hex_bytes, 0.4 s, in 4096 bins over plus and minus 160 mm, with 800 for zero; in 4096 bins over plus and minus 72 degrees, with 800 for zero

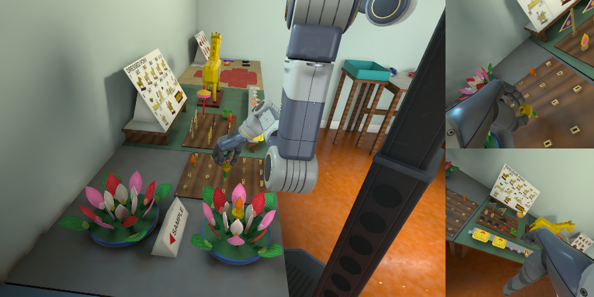R 386 204 1110, 0 100 0, -95 0 33, 96, tips 15 -12 123, 21 106 124, 4 106 125, -13 107 122, -28 104 102. L 41 515 736, -1 100 0, 100 1 -10, 24, tips 15 -27 125, 23 -66 126, 6 -66 125, -10 -40 66, -21 -39 60. Base. Camera 604, 3 53 85, 100 -5 0

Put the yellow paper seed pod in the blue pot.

800800800800800800000800800800800800800800800800800800800800800800800800800800800800E8580079080180186D802800869801800800800800800800800800800
